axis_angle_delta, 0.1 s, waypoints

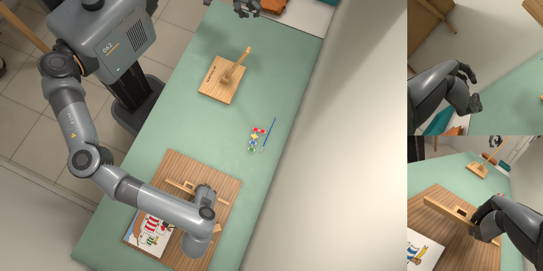R 633 -249 833, -13 -3 -99, -23 97 0, 7, tips 16 35 123, 24 58 125, 6 58 124, -13 42 57. L 378 430 930, 56 15 -82, -79 -21 -58, 11, tips 17 -27 107, 26 -66 109, 6 -44 75, -13 -40 67. Camera 636 -241 1654, -15 21 -97, 79 61 1

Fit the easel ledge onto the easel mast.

right position: -0.1 0.1 0.4; rotation: -0.03 0.12 0.99 0.5; gripper: 0.0; thumb: 0.5 3.3 -1.6; index: -0.2 -2.0 -0.9; middle: 0.0 -1.6 -0.9; ring: 0.0 0.0 0.0
left position: 0.0 0.0 0.0; rotation: -0.91 0.25 -0.33 0.3; thumb: 0.0 0.0 0.1; index: 0.0 0.1 0.0; middle: 0.0 0.0 -0.1; ring: 0.0 0.0 0.0
